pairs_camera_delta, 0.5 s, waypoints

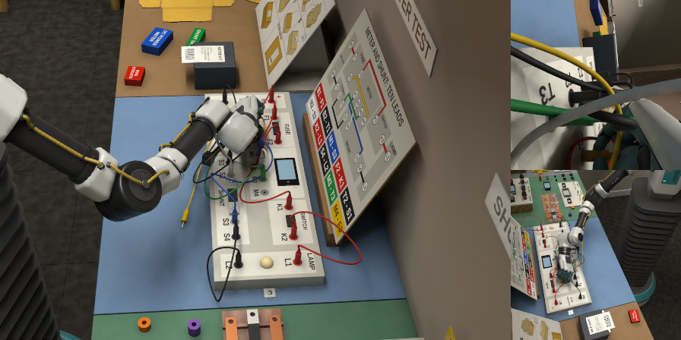R 9 -106 1675, 53 21 82, -44 -76 48, 0, tips 13 39 104, 18 59 110, 7 45 63, -10 43 56, -22 41 51. Base. Camera 1131, 3 -72 -69

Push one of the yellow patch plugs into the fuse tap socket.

position x=-1 y=+1 z=+0 rotation rx=-0.5 ry=-0.4 rz=+0.2 thumb thumb_x=+5 thumb_y=-3 thumb_z=+1 index index_x=+1 index_y=-2 index_z=-4 middle middle_x=+0 middle_y=-1 middle_z=+6 ring ring_x=+0 ring_y=-1 ring_z=+5 little little_x=+0 little_y=-1 little_z=+5 | base forward=+0 left=+0 turn_left=+0.0
